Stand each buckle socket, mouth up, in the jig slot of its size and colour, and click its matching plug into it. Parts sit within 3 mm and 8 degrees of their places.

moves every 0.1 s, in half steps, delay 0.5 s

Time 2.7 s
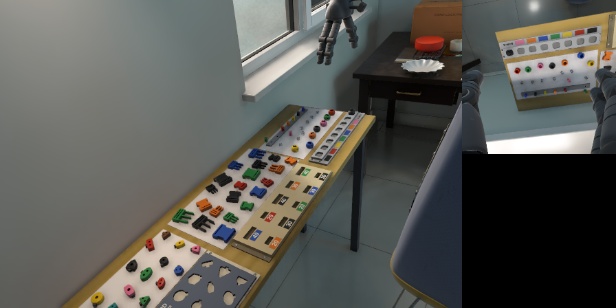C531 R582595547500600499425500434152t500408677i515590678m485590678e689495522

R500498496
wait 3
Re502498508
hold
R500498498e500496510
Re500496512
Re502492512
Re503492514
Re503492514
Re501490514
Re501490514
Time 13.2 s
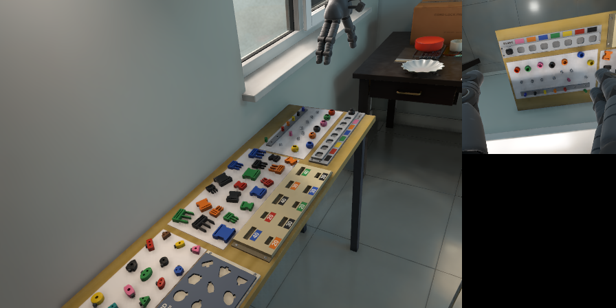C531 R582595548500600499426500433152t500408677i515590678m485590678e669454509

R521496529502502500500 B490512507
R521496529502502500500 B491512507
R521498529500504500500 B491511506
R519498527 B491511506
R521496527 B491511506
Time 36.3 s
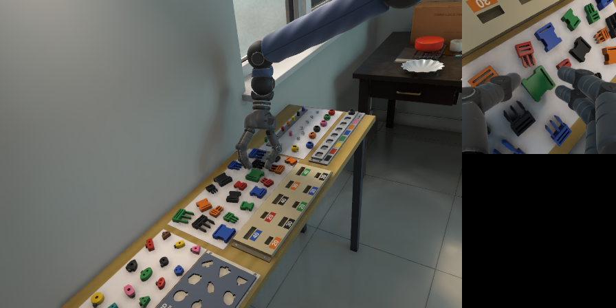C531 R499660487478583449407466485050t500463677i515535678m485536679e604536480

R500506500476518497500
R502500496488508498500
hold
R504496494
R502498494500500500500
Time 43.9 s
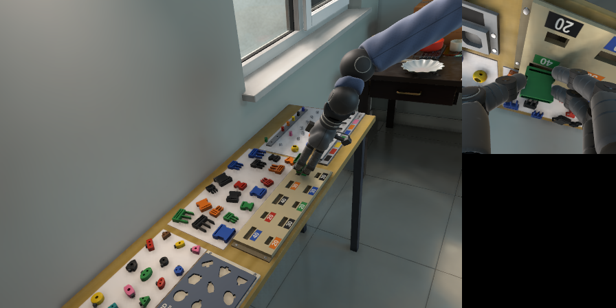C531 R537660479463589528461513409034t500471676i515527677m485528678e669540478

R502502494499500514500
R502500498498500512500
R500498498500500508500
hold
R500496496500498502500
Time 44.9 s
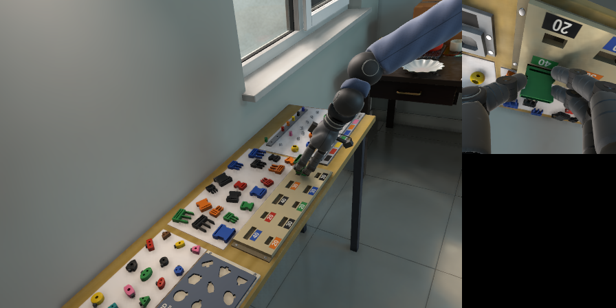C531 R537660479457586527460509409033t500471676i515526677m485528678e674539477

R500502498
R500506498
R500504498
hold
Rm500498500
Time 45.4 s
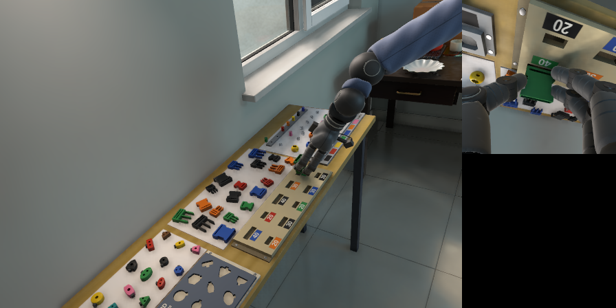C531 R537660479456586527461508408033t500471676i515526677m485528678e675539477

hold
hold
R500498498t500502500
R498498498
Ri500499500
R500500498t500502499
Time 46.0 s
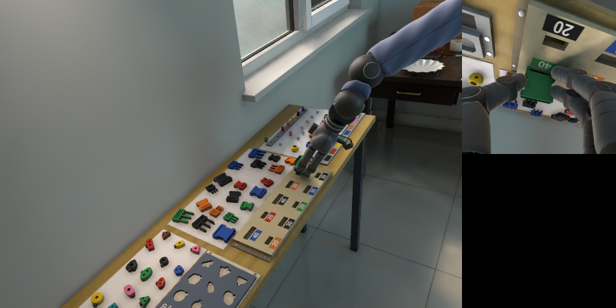C531 R537662479456586527461508408033t500471676i515526677m485528678e674540477

Rm500497500
R500496498
hold
hold
hold
hold
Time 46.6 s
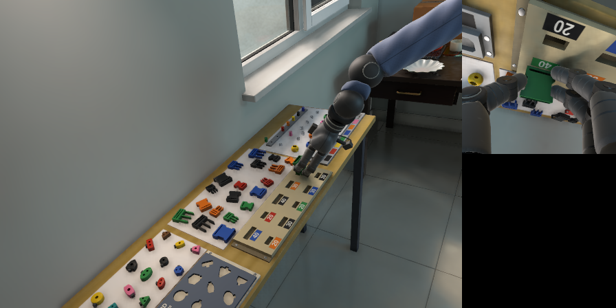C531 R536662480456586527461508408032t500472676i515526677m485528678e674540477

hold
R500496496
R500494496
R498492498498500498500
R496494500
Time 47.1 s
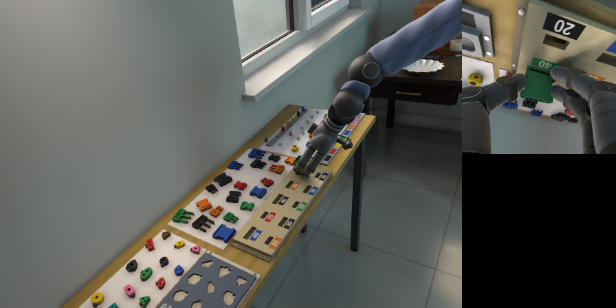C531 R536662480456586527461508408032t500472676i515525677m485528678e674540477

R496496500498500496500
R498500498
R498502498
hold
hold
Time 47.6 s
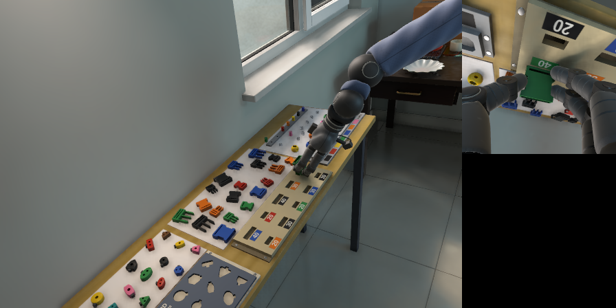C531 R536661479456586526461508408032t500472676i515525677m485528678e674540477

R502498498496500494500
R502500496492500488500
R502500496491500486500
R504500496489500484500t500503500m500496499
R504500496489500484500
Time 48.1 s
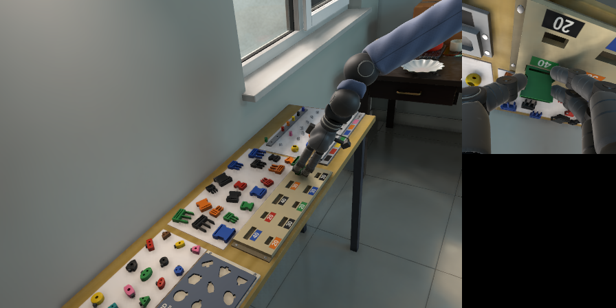C531 R535662480457587525461507408032t500472676i515525677m485528678e672541478

R502500496489502484500i500500501
R502500496489500484500t500504499m500495499
R500498498491500486500t500503499
R500498498496500490500t500504499
Rt500503499
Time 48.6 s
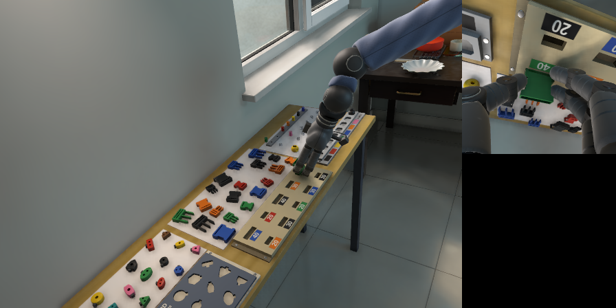C531 R536663479466592519462505408032t500472676i515524677m485527678e667541479

Ri500501500
hold
Rm500497499
Rt500501500m500499500
Rt500499500m500501500
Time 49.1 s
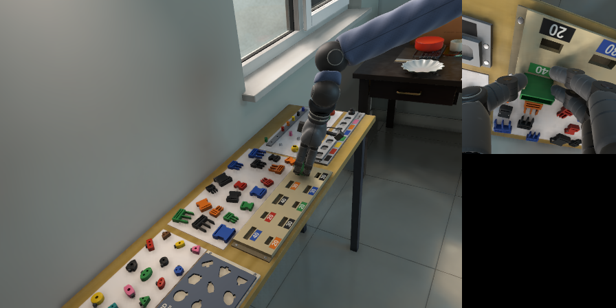C531 R536663479477597511462502408031t500472676i515524677m485527678e659543480

Rt500498500i500502500m500502500
Rt500496500i500504501m500503500
Rt500495500i500506501m500504500
Rt500493500i500512501m500506500
Ri500514501
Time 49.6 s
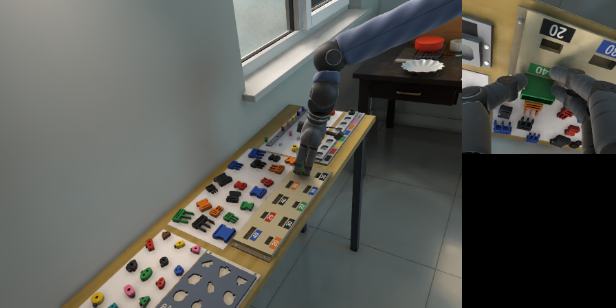C531 R536663479477597511462502408031t500472676i515524677m485528679e658543480

Ri500513501m500503499
Ri500510500
Ri500508501
hold
Ri500503501
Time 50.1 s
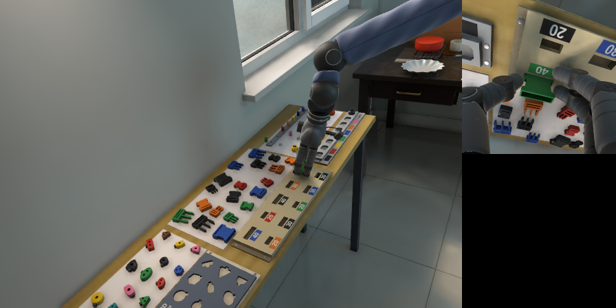C531 R536663479477597511462502408045t500465677i515530677m485534679e658543480

hold
R500496496i500502501
Ri500501501
R502494498i500500501
R502486498i500499501
R500476498i500497500
R498464498i500496499
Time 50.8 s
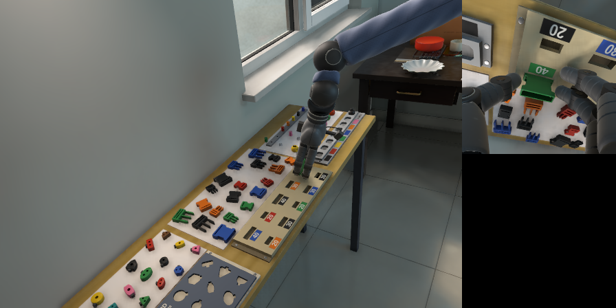C531 R536663479477597511462502408052t500463677i515539678m485536678e658543480

R494460498500494498500
R476466497504478494500
R454478496506462490500t500504500i500496500m500496500
R426488493507442484500t500505500i500495500
R406496494509426480500t500505500i500495500m500495500e372512507
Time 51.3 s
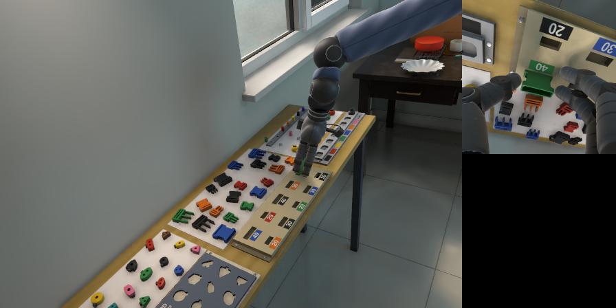C531 R536660479477597511462502408051t500463677i515538679m485536678e659542480

R394502492509416480500t500501500i500499500m500499500
R392508492507412480500t500504499i500497499m500497499
R394516492505412480500t500501500i500498500m500498500
R396518492503414482500t500504499i500497500m500498500
R404520490501418484500t500507498i500495499m500495499
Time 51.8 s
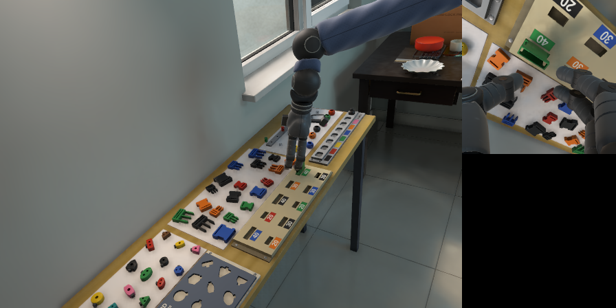C531 R524654478482598508497508400043t500467677i515533678m485532678e647542482

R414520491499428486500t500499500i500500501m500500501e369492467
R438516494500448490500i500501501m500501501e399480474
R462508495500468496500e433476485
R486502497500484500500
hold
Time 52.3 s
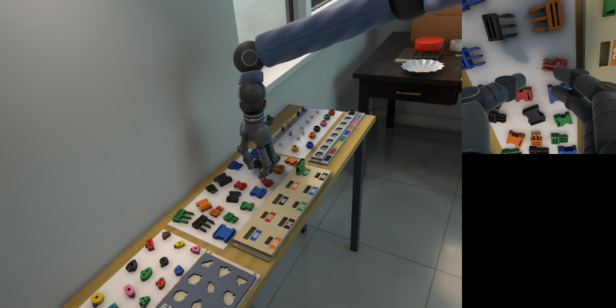C531 R495659477495600503572505431036t500471676i515529678m485529678e607544479

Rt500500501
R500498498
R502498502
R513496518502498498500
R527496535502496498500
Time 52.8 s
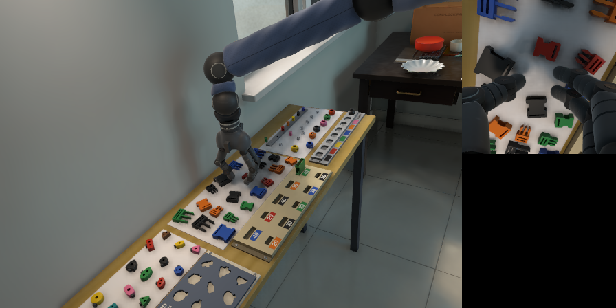C531 R483663476501600501592499461037t500469676i515529678m485529678e585540473

R534496545500496500500
R532498543500496500500
R519498525
R506496506502498500500
hold
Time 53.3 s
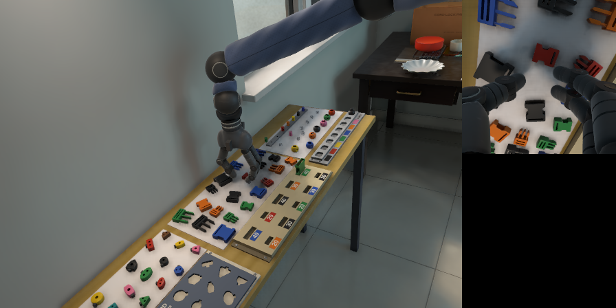C531 R485663479502600502592499462037t500469677i515529678m485529678e585540474

R500496496
R500498496
R500508498
R500518498500498500500
R502520496
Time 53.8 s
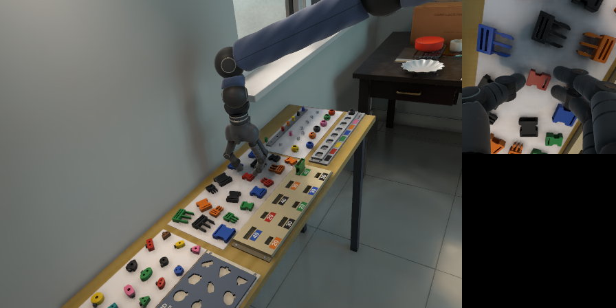C531 R490663486502600502593499464037t500469677i515529678m485529678e590538476

R502514496
R500508498
R500502498
hold
Rt500504500i500495500m500496500
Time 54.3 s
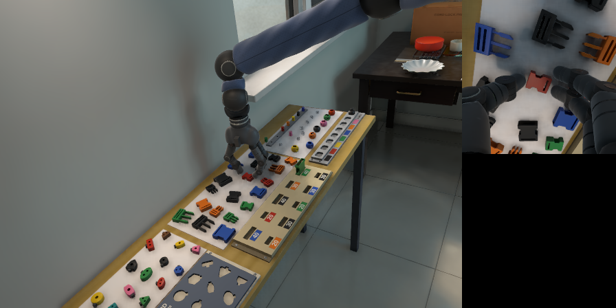C531 R490666486502600502594499465037t500469677i515529678m485529678e589539475

Rt500505500i500494500m500495500
Rt500505500i500494500m500495500
Rt500501500i500499500m500499500
Rt500503499i500498499m500497499
Rt500504499
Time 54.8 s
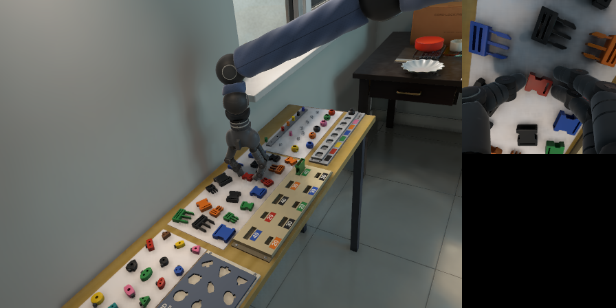C531 R490668486501600502594499465037t500470677i515529678m485529678e589541475

Rt500505499i500497499m500496499
hold
Rt500504499
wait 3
R502496498
R502492498
R500488496500504500500
R498486494500516500500m500494499
R498490494500532500500
R496494490500554500500
R492496488500574500500
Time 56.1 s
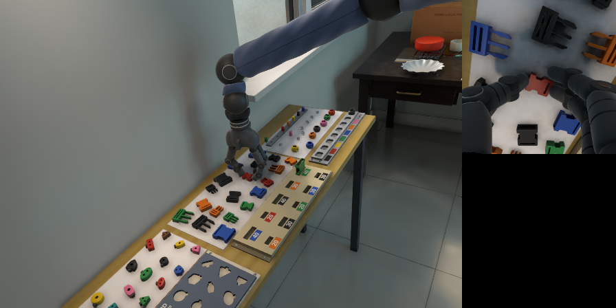C531 R490668486501600502594499465027t500474677i515521677m485527678e589541475

R489498486500586500500
R489500486500590500500
R489500486500592500500
R489502486500592498500e481518485
R490500488500586498500e474490493
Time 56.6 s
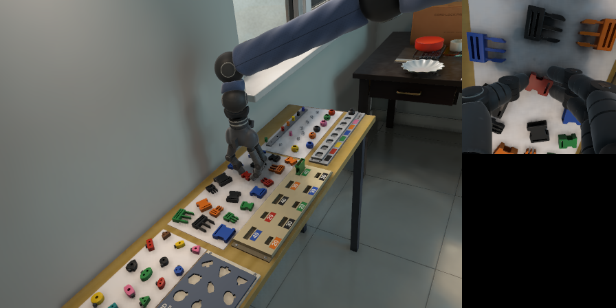C531 R489666485502600501582499443027t500474677i515521677m485526679e589542474

R492500490502576498500e474480497
R494498492502556500500e484492497
R498500492500534500500e490504494
R500498496500516500500
hold
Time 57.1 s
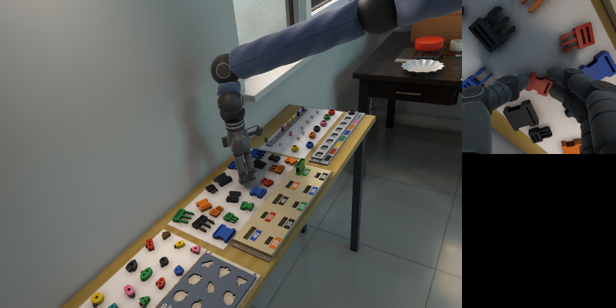C531 R486667482502600499512499401027t500474677i515521677m485526679e587548471

hold
R500496496t500503499m500496499
R500494496t500501500m500499500
Rt500499500i500501500m500501500
R502492498498502500500t500498500i500503500m500502500
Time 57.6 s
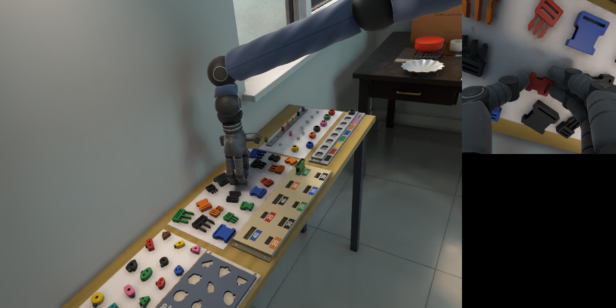C531 R485668481503600499468500405027t500474677i515521677m485526679e585546471

R502484500494508504500t500496500i500504500m500503500
R502474500490516506500t500495500i500505500m500504500
R504466502480530513500t500495500i500507501
R504462504471544517500t500501500i500502501m500498499
R506468508463550515500t500506499i500497500m500494499e552510512
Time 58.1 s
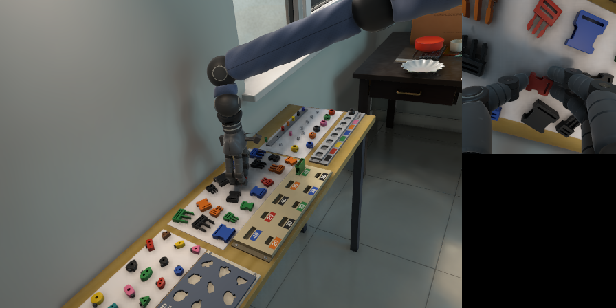C531 R485667481503600499467499405029t500473677i515521677m485528679e585546471

R506478508458552514500t500504500i500498500m500495499e544506510
R504490508454554512500t500504499i500497499m500496499e538516505
R504496506450552510500t500508497i500494498m500494498e528536495
R506502504448550506500t500501500i500500501m500499500
R506504504446548502500t500498501i500502501
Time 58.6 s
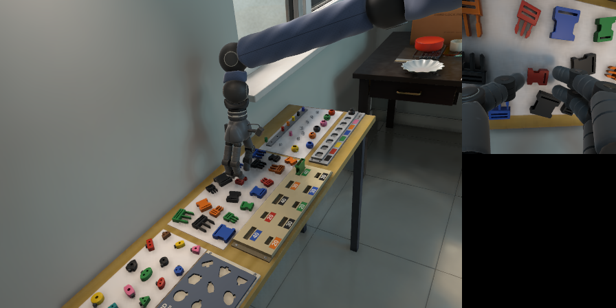C531 R485660482490598482444480419037t500469677i515527678m485530678e594546474

R504508504444544498500e471534475
R504514502444540496500e449522476
R504516502448534494500e427512475
R504516500452528494500e407506468
R502512498458524494500e395504464
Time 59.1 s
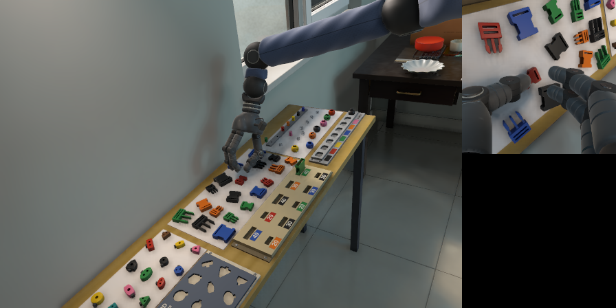C531 R485659483468581452419450470025t500476675i515523678m485524677e605552475

R502508500464518493500e398500460
R502506498468514493500e421508463
R502502498470514493500e449518470
R506506494472512493500
R506504494478508495500
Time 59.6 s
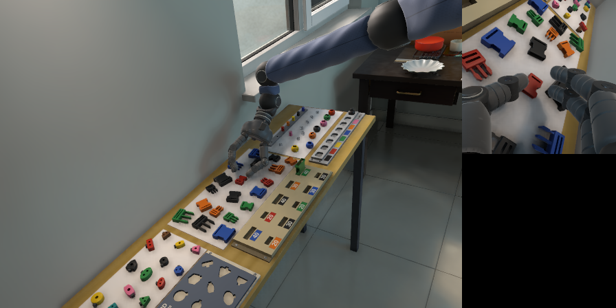C531 R486663484452554431414454523029t500473676i515525678m485525678e594558470

R504502494486504497500
hold
hold
hold
hold
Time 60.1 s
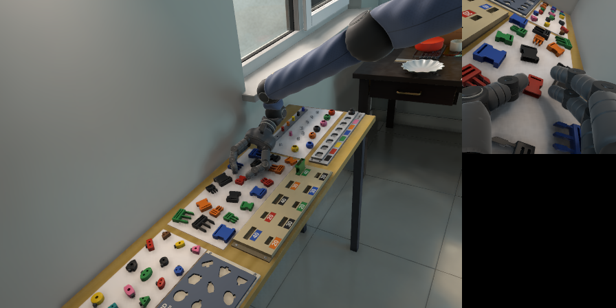C531 R486665485446537424416470545029t500473676i515525678m485525678e578561462

hold
R504494492
hold
hold
R504494494
hold
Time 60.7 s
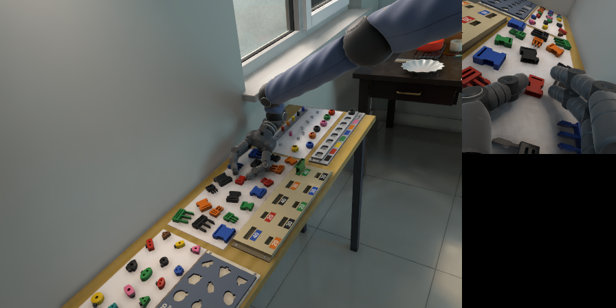C531 R486666485446534423416473547029t500473676i515525678m485525678e577563459

R502494494
R502498494
R502506494502498500500
R504510492
R502506492500498500500
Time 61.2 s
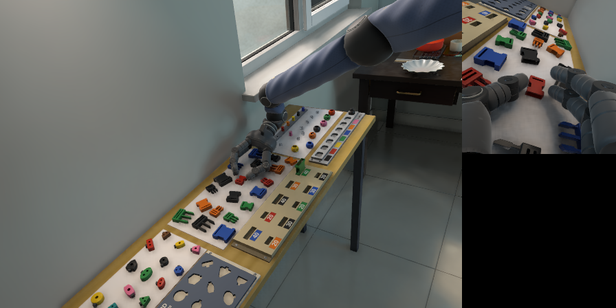C531 R486665485446534423416473547029t500473676i515525678m485525678e577563460

R502502494
hold
hold
Rt500502500i500497500m500498500
Rt500504500i500495500m500496500
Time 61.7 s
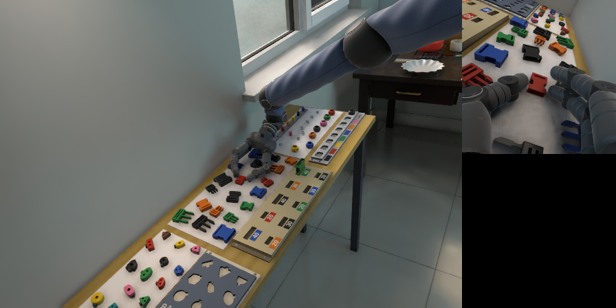C531 R487668485447534423415473546029t500473676i515525678m485525678e576564459

Rt500504500i500495500
Rt500504500i500495500m500496500
Rt500501500i500499500m500499500
Rt500502499i500499499m500498499
hold
Rt500503499i500498499m500496499
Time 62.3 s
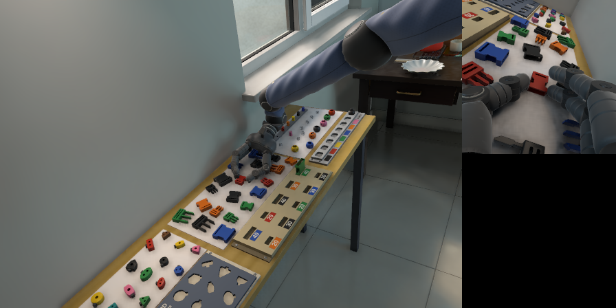C531 R486668485447534422415473546024t500476676i515522678m485523678e575565458

hold
Ri500499500
hold
hold
R502486494
